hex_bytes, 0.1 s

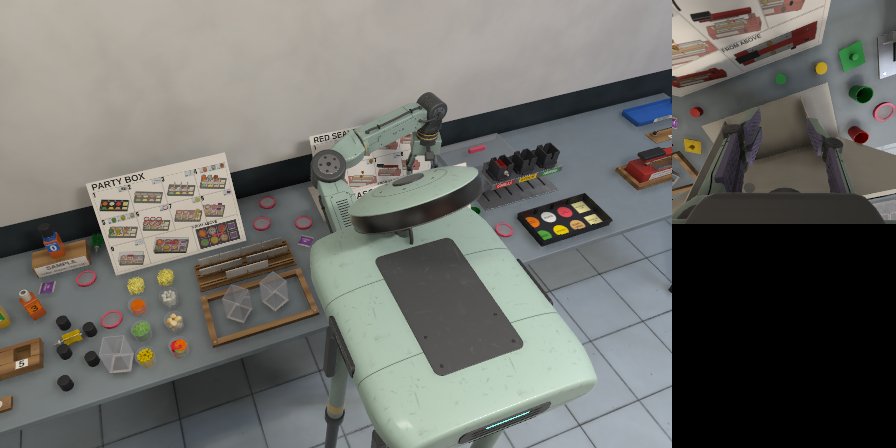R 273 1114 1289, -1 100 -1, 100 1 2, 58. Base. Camera 2107, 0 72 69, 100 0 0

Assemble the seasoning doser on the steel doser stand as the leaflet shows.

8008008008008008008378098EE800
